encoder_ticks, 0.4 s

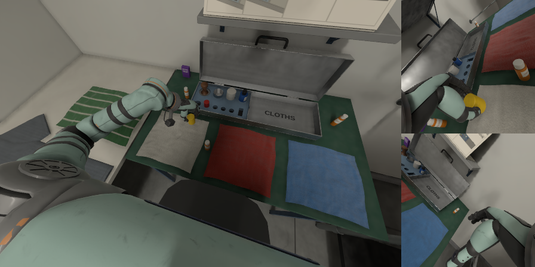R joints -47 78 83 126 127 -96 47, 298 -458 324, 0 0 -100, 100 0 0, 81, tips 13 -10 103, 18 89 104, 3 90 105. L joints 28 53 -26 129 77 -87 42, 418 169 85, 0 -1 -100, -76 65 0, 26, tips 13 -19 104, 18 -57 105, 3 -58 105. Torso joints 236. Base. Head 17 54. Camera 128 21 542, 44 17 -88, 29 -96 -4
1508,2937,2997,3483,3493,957,2577,81,13,-10,103,18,89,104,3,90,105,2369,2647,1756,3515,2921,1055,2525,26,13,-19,104,18,-57,105,3,-58,105,236,0,0,2048,2243,2667

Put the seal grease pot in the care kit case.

1508,2936,2997,3483,3494,957,2577,81,13,-10,103,18,89,104,3,90,105,2425,2608,1740,3441,2837,991,2706,11,14,-30,102,17,-50,103,3,-54,104,236,0,0,2048,2241,2667
